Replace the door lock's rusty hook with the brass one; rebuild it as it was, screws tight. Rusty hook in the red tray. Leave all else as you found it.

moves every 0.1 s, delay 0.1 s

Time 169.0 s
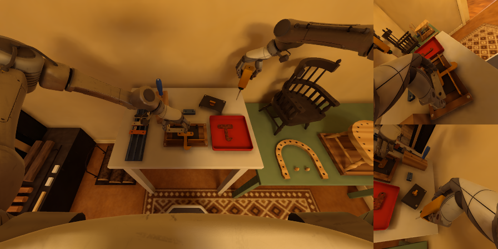C555 R569613403502600503410500543036t514523634i525575635m507575635r489575631e618537313 L487650348501600499400501500084t510500634i526400635m507400636r489453560e397551327 E500555

Rt506539486 L526510502t499491501
Rt506539486 L512513500t499491501
Rt506539486 L503512499t500492500i500504500m500505499
Rt506539486 L499508498t500496500i500503500m500504500
Rt506539486 Lt499498500m500503500
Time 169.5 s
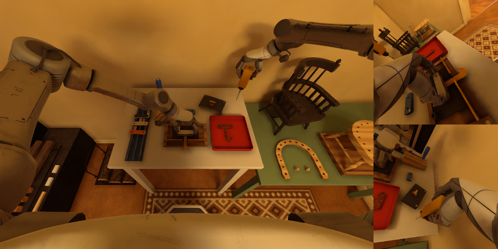C555 R568613403502600503410500543036t514523634i525575635m507575635r489575631e618537313 L495655349501600500400501500071t512492635i526403636m507405635r489453560e404555330 E500555

Rt506539486 Lt499498500i500504500m500504500r500501501
Rt506539486 Lt499497500r500501502
Rt506539486 Lt499497500m500503500
Rt506539486 Lt500495499i499504500
Rt506539486m499487495 Lt500494499m501503500
Rt506539486 L499503498t500493499i499505500r500500499
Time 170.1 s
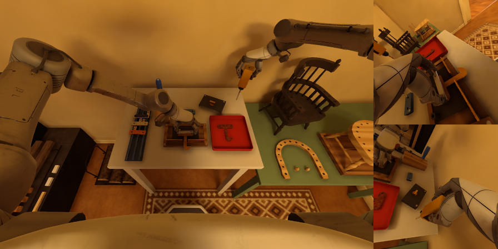C555 R568613403502600503410500543036t514523634i525575635m507575635r489575631e618537313 L495655349501600500400501500070t512492634i526404635m506407635r489454562e404555330 E500555

Rt506539486 L501504498t500492500i499507500m501505500
Rt506539486 L502505498
Rt506539486 L501507497
Rt506539486 L500510497t500491500i500505500m501502501r500499499
Rt506539486 L499513497
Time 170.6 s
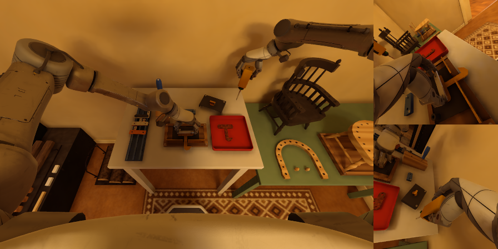C555 R569613403502600503410500543036t514523634i525575635m506575635r489575631e618537313 L496656350502600500400502499069t511495634i525407635m506411634r489454561e406556330 E500555

Rt506539486 L499516496
Rt506539486 L498519496
Rt506539486 L498519495t501488500i500505500m501502501
Rt506539486
Rt506539486 Lt501487500
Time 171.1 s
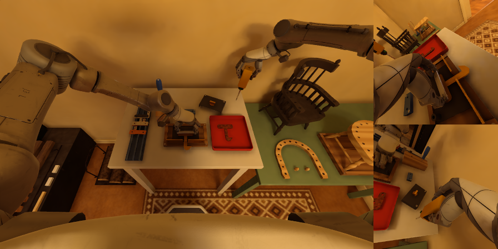C555 R568613403502600503410500543036t514523634i525575635m506575635r489575631e617538314 L496658352499600501400499500069t511496633i526408635m506413635r489453560e408556332 E500555

Rt506539486
Rt506539486 Lt501488501i499505500
Rt506539486 L498510494t500491501i499502500m500499500r500501501
Rt506539486 L498504497t499500502i499495501m500491501r500502505
Rt506539486 L498502498t499507500i499489500m501483500r500502507
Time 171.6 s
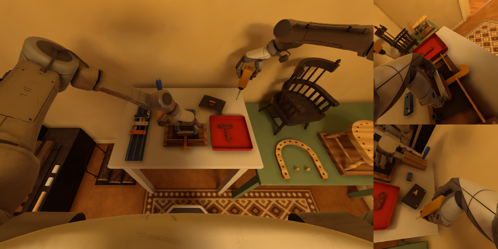C555 R568613403502600503410500543036t514523634i525575635m506575635r489575631e618538313 L496658352498600501400498500069t511495633i526408635m506412635r489454561e408555332 E500555

Rt506539486 L498502498t498510500i499488500m501482500
Rt506539486 L498502498t498511499i500491499r500501506
Rt506539486 Lt499509499m500496500r500501505
Rt506539486 L498500499
Rt506539486
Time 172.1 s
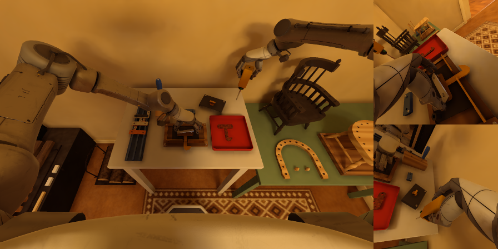C555 R569612403502600503410500543036t514523634i525575635m506575635r489575631e618537313 L496657351501600500400501500097t509507633i526394635m507393635r489456571e406557330 E500555

Rt506539486 L499499499
Rt506539486 Lt500498500
Rt506539486 L500496499t500497500
Rt506539486 L499493498
Rt506539486 L499490498
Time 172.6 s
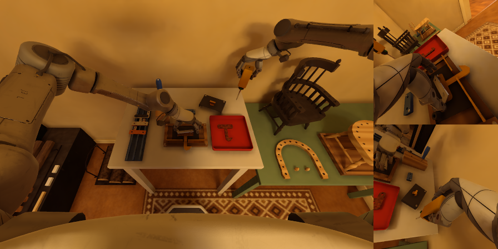C555 R569613403502600503410500543036t514523634i525575635m506575635r489575631e618537313 L496656351501600500400501500095t510505633i526394635m507393635r489456572e406556330 E500555

Rt506539486 L499488498
Rt506539486 L499489499
Rt506539486 L499492499
Rt506539486 L499496499
Rt506539486
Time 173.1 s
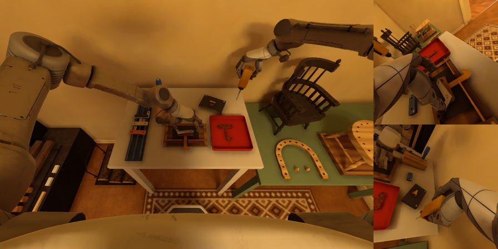C555 R569613403502600503410500543036t514523634i525575635m506575635r489575631e618537313 L496651351501600500400501500095t510504633i526394635m507393635r489456572e405551331 E500555

Rt506539486
Rt506539486
Rt506539486i497476492
Rt506539486
Rt506539486
Rt506539486m500488496 Li499499500m500503500
Rt506539486 Lt500501500i497498500m499523495
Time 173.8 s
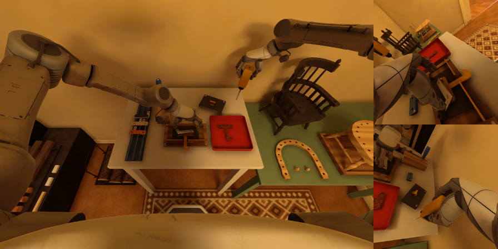C555 R569613403502600503410500543036t514523634i523575635m506575635r489575631e618537313 L496651351501600500400501500095t510504633i526394635m507393635r489456572e405551331 E500555

Rt506539486 Lt499504500i493496500m498544479
Rt506539486 Lt499505500i492495499m499552455
Rt506539486i499477493 Lt499504500m501535453
Rt506539486
Rt506539486i499477492
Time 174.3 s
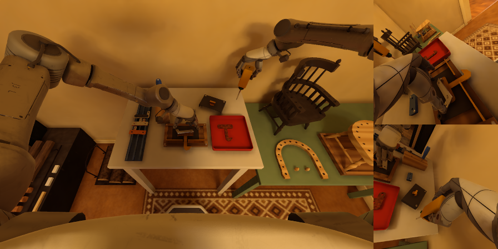C555 R569613403502600503410500543036t514523634i524575636m506575635r489575631e618537313 L496651351501600500400501500073t509510633i517390635m506452588r489456572e405551331 E500555

Rt506539486i498476492 Lm500500496
Rt506539486 Lt500499500i500501500m500500498
Rt506539486 L499500499500498500500t501495501i500504501
Rt506539486 L499500500500495501500t501492500i500506500
Rt506539486 L499500500499491503500t502490500i500506499
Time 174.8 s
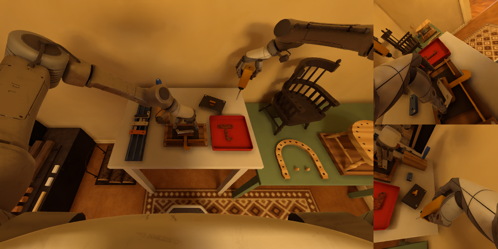C555 R569613403502600503410500543036t514523634i523575636m506575635r489575631e618537313 L496651351501600500400501498066t509507634i517396637m507453581r489456572e406550331 E500555

Rt506539486 L500500500498487504500t502490500i500506499
Rt506539486 L500499501497484505500t502490499i500507499
Rt505539486 L500499501497483505500t502490496i499508496
Rt505539486 L500499501498482505500t502490493i499510493
Rt505539486 L499500501498482506500t503490490i500510490
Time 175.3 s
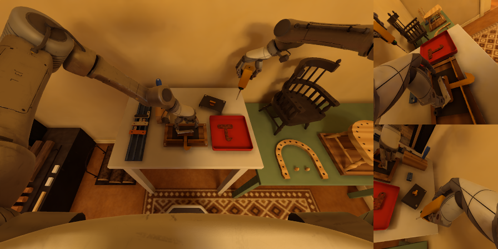C555 R568613402502600503410500543036t514523634i523575636m506575635r489575631e618537313 L496650352494600494404493472043t512490631i516408633m507453580r489456572e417538334 E500555

Rt505539486 L499500501498482506500t502490492i500510492
Rt505539486 L499500502498482506500t502490495i501510495
Rt505539486 L499500502498482505500t501492498i501510498
Rt505539486 L499499502498482505500i501506500
Rt505539486 L499499501498482505500i501505500
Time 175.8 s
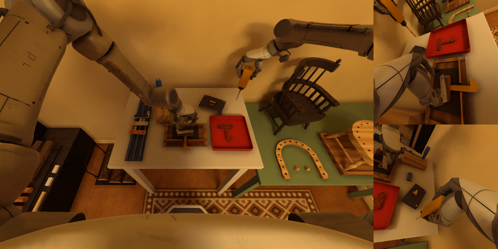C555 R568613403502600503410500543036t514523634i523575636m506575635r489575631e618537313 L495650353488598486420482443021t515475622i517424624m507453580r489456572e434525334 E500555

Rt505539486 L500499502498482506500t500498500e529481496
Rt505539486 L499500502498482506500t500499501i500501500e523485496
Rt505539486 L497500501497482506500t499501500i500504499m500500499r500500499e522486495
Rt505539486 L498500502498482506500t500499500i500501500m500500499e522488495
Rt505539486 L499500502498482506500i500501500m500499500
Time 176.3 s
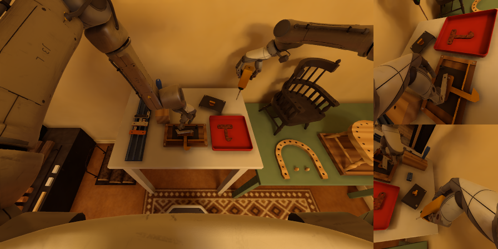C555 R568613403502600503410500543036t514523634i523575636m506575635r489575631e618537313 L495649354484596476444472422017t516474622i518428623m507453580r489456571e446520333 E500555

Rt505539486i499477492 L499500501498483505500t500495499i500503499m500500499r500500499e528487493
Rt505539486 L499500501498483505500t500499500i500499500m500500501r500500501e527488492
Rt505539486 L499500501498482506500t500499500i500499500r500500501e528488491
Rt505539486 L498500501498482506500e532489490
Rt504539486 L498500501498482505500e533490489
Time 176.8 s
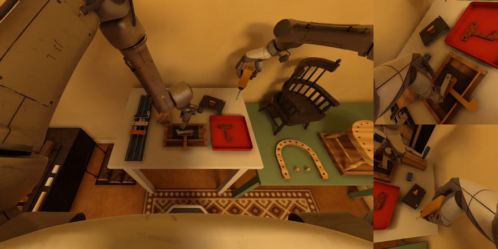C555 R568613403502600503410500543036t514523634i524575635m506575635r489575631e617537313 L495649355484593467475464410015t516471622i518428623m507453580r489456571e459516330 E500555

Rt504539486 L498499502498482505500e531492489
Rt504539486 L498500502498482506500e526494490
Rt504539486 L498500501498482506500e515499495
Rt504539486 L499501500498483506500e501505501
Rt504539486 L498501500497483506500e490509506
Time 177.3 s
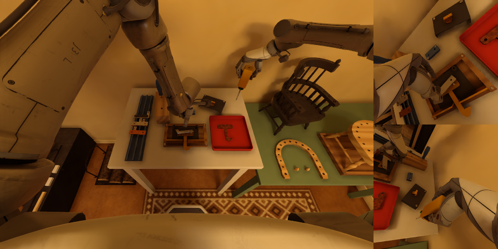C555 R568613403502600503410500543036t514523634i524575635m506575635r489575631e617538313 L494649357488590458509459409015t516471622i518428623m507453580r489456572e467517328 E500555

Rt504539486 L497500501497482506500e485511508
Rt504539486 L497500501497482505500e483514509
Rt504539486 L498504498498485505500e488515507
Rt504539486 L498509495499489504500e492514505
Rt504539486 L498516490499493502500e491515505
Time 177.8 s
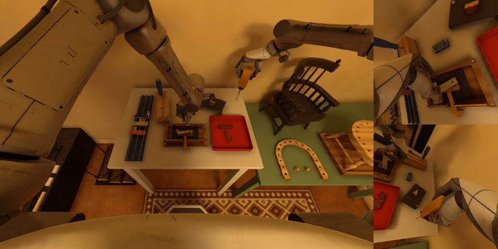C555 R568613402502600503410500543036t514523634i524575635m506575635r489575631e618537313 L494649357494587451539457419015t516471622i518428623m507453580r489456572e462524331 E500555

Rt504539486 L497521487e489518506
Rt504539486 L497520488e488518506
Rt504539486 L497516490e491513504
Rt504539486 L498512492e490509503
Rt504539486 L499510493e492510503
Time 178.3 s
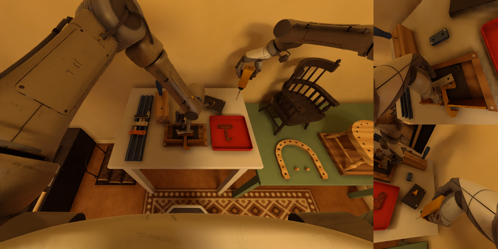C555 R568613403502600503410500543036t514523634i524575635m506575635r489575631e618537313 L493658352495586450543456421015t516471622i518428623m507453580r489456572e457533334 E500555

Rt504539486 L499506496e493505502
Rt504539486 L498503498e496501501
Rt504539486
Rt504539486
Rt504539486
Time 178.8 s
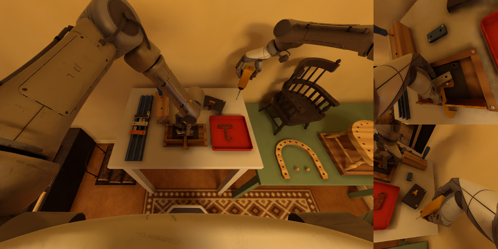C555 R568613403502600503410500543036t514523634i524575635m506575635r489575631e617537313 L493660351495586450543456421015t516471622i518428623m507453580r489456572e455535334 E500555

Rt504539486
Rt504539486
Rt504539486 Lt500496500i500504500
Rt504539486 L500501500i500505500e494501501
Rt504539486 Lt501496500e493501501
Rt504539486 Lt501496500i501505500
Rt504539486 L499500499t501496500i500501500
Rt503539486 Lt500498500i500503499m500500499r500500499
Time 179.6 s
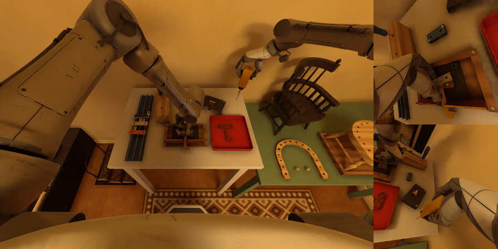C555 R568613403502600503410500543036t514523634i524575635m506575635r489575631e618537313 L493660351495586450543456421008t517467622i518432624m507453580r489456572e454536335 E500555

Rt503539486 Lt500496499i501505498m500500497r500500498
Rt503539486 Lt500496499i501507498r500500497
Rt503539486 Lt500495499i501506498m500500497r500500497
Rt503539486 Lm500500497r500500497
Rt503539486 Lt500494498i501506497m500500497r500499497
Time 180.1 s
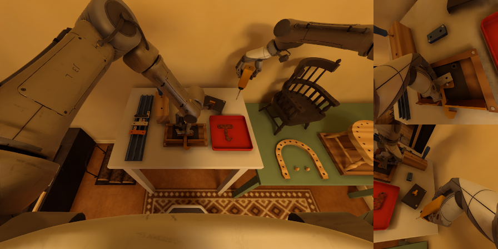C555 R568613403502600503410500543036t514523634i524575635m506575635r489575631e618537313 L493660351495586450543456421007t517466622i518433624m507453576r489456568e454536335 E500555

Rt503539486 Lt500493498i501508497m500500497
Rt503539486 L499499498t501492498m500500497r500499498e494499501
Rt503539486 L499495498t501491497i502509496r500499498e490496501
Rt503539486 L498494498502500500500t501491497i502511496m500499498r500499497e492495501
Rt503539486 L499495498503500499500t501490497i502512495m500499498e496492500
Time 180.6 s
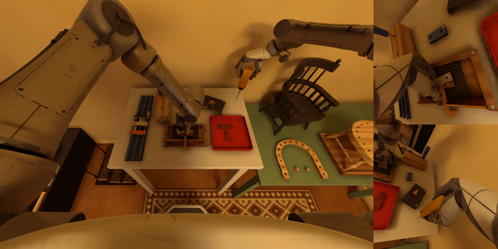C555 R568613402502600503410500543036t514523634i524575635m506575635r489575631e617537313 L493659351495586450542457421007t517466622i518432624m507453572r489455564e452537335 E500555

Rt503539486m500487495 L499496498506501499500t501489496m500499498r500500498
Rt503539486 L499497498508501499500t501489496i502513494m500500498r500499498
Rt503539486 L499497498509501499500t501488496m500500498e495493500
Rt503539486 L499498497510502498500t501488496e489498501
Rt503539486 L499498497510502498500t501488496m500499498e486501502
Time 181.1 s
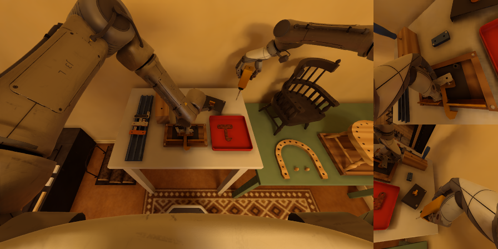C555 R568613403502600503410500543036t514523634i524575635m506575635r489575631e617537313 L493657351495593463540468414007t517466622i518433624m507452569r489453561e450534335 E500555

Rt503539486 L498498498510501498500t501488496r500500499e485503502
Rt503539486 L498498498510501498500t501488496e484505502
Rt503539486 L499499497510501498500t501488496e483510502
Rt503539486 L499498497509501498500t501488496e481511502
Rt503539486 L499499497509501499500t501488496e480514502
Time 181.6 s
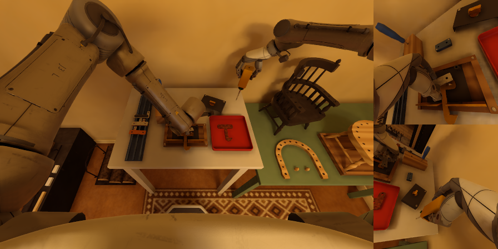C555 R568613403502600503410500543036t514523634i524575635m506575635r489575631e618538313 L494656351497598479537481409008t517466622i518433624m507451568r489453560e444538336 E500555

Rt503539486 L499499498510501499500t501488496e483516501
Rt503539486 L499499498510502498500t501488496e483518501
Rt503539486 L498499498510502498500t501488496e486515500
Rt503539486 L498499497509502498500t501488496e487512499
Rt503539486 L499501496506504499500t501488496
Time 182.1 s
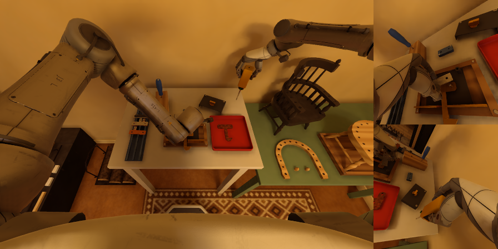C555 R568613403502600503410500543036t514523634i524575635m506575635r489575631e618538313 L494655351500600497534497406008t517466622i518433624m507451568r489453560e434550336 E500555

Rt503539486 L499502496503506499500t501488496e490505500
Rt503539486 L499504496501508500500t501488496e486507499
Rt503539486 L499502497500508500500t501488496e486504499
Rt503539486 L500501497500508500500t501488496
Rt503539486 L499504495500508500500t501488496
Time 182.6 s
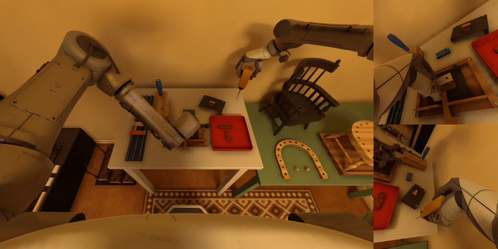C555 R568613403502600503410500543036t514523634i524575635m506575635r489575631e618538313 L494656350499600499522500402008t517466623i518433624m507451568r489453560e429554336 E500555

Rt503539486 L499502497500508499500t501488496
Rt503539486 L499502497500507499500t501488496
Rt503539486 Lt501488496
Rt503539486 Lt501488496
Rt503539486 Lt501488496
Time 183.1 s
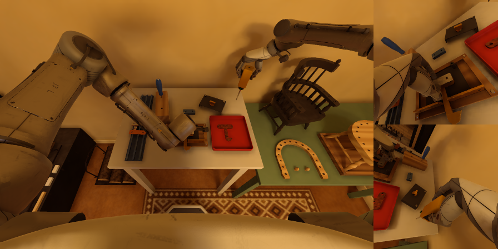C555 R568613403502600503410500543036t514523634i524575635m506575635r489575631e618537313 L494656349500600499513499401008t517466623i518433624m507451568r489453560e427554336 E500555

Rt503539486 Lt501488496
Rt503539486 Lt501488496
Rt503539486 Lt501488496
Rt502539486 Lt501488496
Rt502539486 L499501499501501498500t501488496
Rt502539486 L499501498501502496500t501488496e486503498
Rt502539486 L498501498501501496500t501488496e483507497
Rt502539486 L498502499t501488496e486508497
Rt502539486 L499502500t501488496e492505498
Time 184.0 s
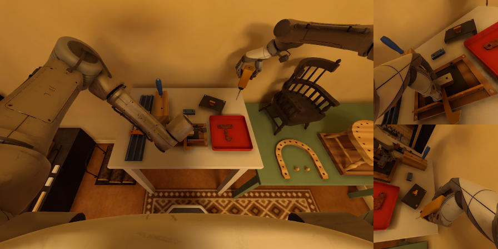C555 R568613403502600503410500543036t514523634i524575635m506575635r489575631e618537313 L494656349504600500511500401008t517466623i518433624m507451568r489453560e423558334 E500555

Rt502539486 L499503500t501488496e495501499
Rt502539486 L499502499t501488496e497497500
Rt502539486 L499502498t501488496e500494501
Rt502539486 L499502498t501488496
Rt502539486 Lt501488496
